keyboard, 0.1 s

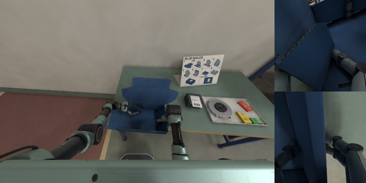R 212 728 251, -1 100 1, 100 1 -9, 45, tips 0 -49 144, 12 12 146, -12 13 144. L 6 719 381, 96 28 1, -11 40 -91, 41, tips 0 31 145, 12 -27 147, -12 -26 147. Base. Head 0 52. Camera 1545, 0 78 62, 100 0 0

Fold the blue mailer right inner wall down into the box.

R> x42 L> z3
